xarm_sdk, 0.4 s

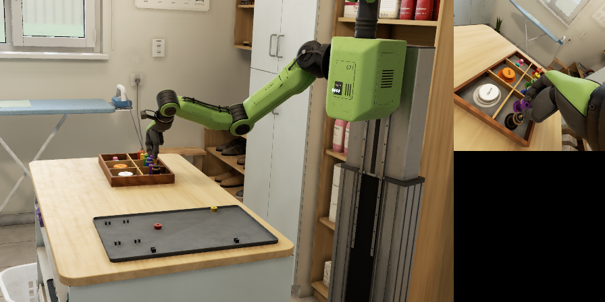R 456 -527 97, -1 1 -100, -26 -97 0, 13, tips 15 32 124, 24 61 125, 6 57 125, -10 42 57. Base. Camera 1434 1067 574, -61 -75 -24, -78 62 5
arm.set_servo_cartesian([455.5, -527.2, 96.8, -179.9, 0.6, -14.8])
arm.set_gripper_position(111)
arm.move_thumb(15.4, 31.6, 124.1)
arm.move_index(23.9, 61.3, 125.2)
arm.move_middle(5.9, 57.0, 125.3)
arm.move_ring(-9.9, 42.2, 57.3)
base.move(0.0, 0.0, 0.0)

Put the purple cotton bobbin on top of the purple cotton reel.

arm.set_servo_cartesian([440.0, -554.3, 90.7, -181.8, 0.5, -20.5])
arm.set_gripper_position(0)
arm.move_thumb(16.0, 39.3, 121.7)
arm.move_index(22.7, 58.0, 124.4)
arm.move_middle(6.5, 53.5, 124.3)
arm.move_ring(-9.9, 41.5, 58.1)
